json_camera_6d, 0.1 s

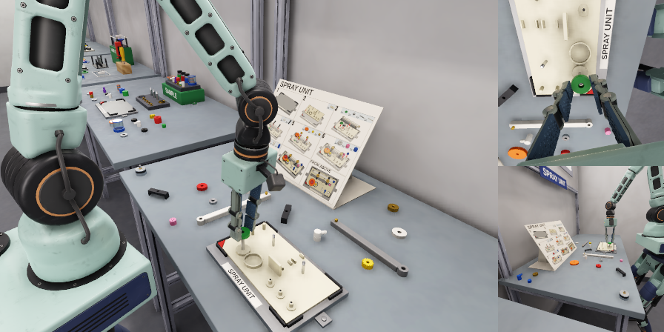R -12 129 683, -9 84 53, -66 35 -66, 32. Base. Camera 525, -1 -88 -47
{"arm": {"position": [-0.012, 0.129, 0.683], "rotation": [0.747, 0.407, -0.526, -0.659, 0.352, -0.665], "gripper": 0.032}, "base": [0.000, 0.000, 0.000]}

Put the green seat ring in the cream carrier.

{"arm": {"position": [-0.012, 0.141, 0.690], "rotation": [0.746, 0.407, -0.527, -0.660, 0.352, -0.663], "gripper": 0.000}, "base": [0.000, 0.000, 0.000]}
